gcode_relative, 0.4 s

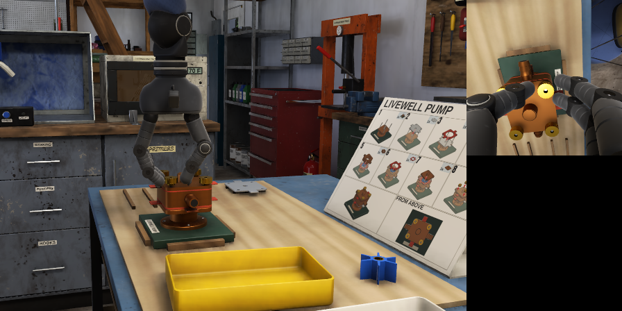R 519 -14 136, 1 0 -100, -93 37 -1, 27, tips 0 -26 176, 15 24 178, -15 24 178. Base. Camera 152 -927 331, 47 87 -16, 88 -47 1

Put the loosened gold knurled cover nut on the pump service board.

G91 G1 X-2.0 Y-0.8 Z0.1 A0.2 B0.1 C-41.7 S27.0
